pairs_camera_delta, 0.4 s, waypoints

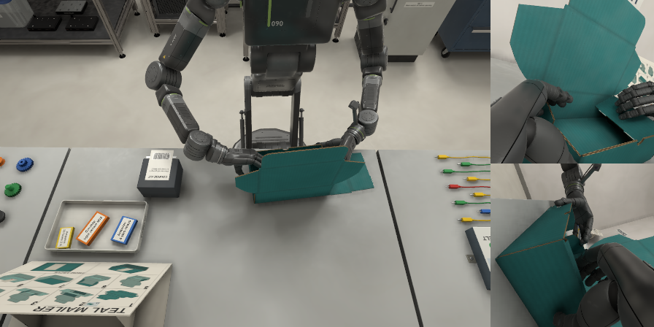R 40 43 945, 48 78 41, 87 -46 -14, 53, tips 15 13 124, 21 83 125, 4 80 126, -12 81 122, -28 83 109. L 237 -17 965, -90 34 26, -1 -63 77, 96, tips 15 16 121, 21 -101 126, 6 -102 126, -7 -110 118, -28 -98 105. Base. Camera 1740, -2 -51 -86

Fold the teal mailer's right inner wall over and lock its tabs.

R: position x=-1 y=+2 z=+2 rotation rx=+0.1 ry=-0.2 rz=+0.2 grip=-1 thumb thumb_x=+0 thumb_y=-1 thumb_z=+0 index index_x=+1 index_y=-3 index_z=+0 middle middle_x=+0 middle_y=+0 middle_z=+0 ring ring_x=+0 ring_y=+0 ring_z=+0 | L: position x=-2 y=+2 z=+9 rotation rx=+2.5 ry=-0.5 rz=+0.5 thumb thumb_x=+0 thumb_y=-1 thumb_z=+1 index index_x=+0 index_y=+0 index_z=+0 middle middle_x=-1 middle_y=+0 middle_z=+0 ring ring_x=-6 ring_y=+12 ring_z=+4 little little_x=+0 little_y=+0 little_z=+0 | base forward=+0 left=+0 turn_left=+0.0
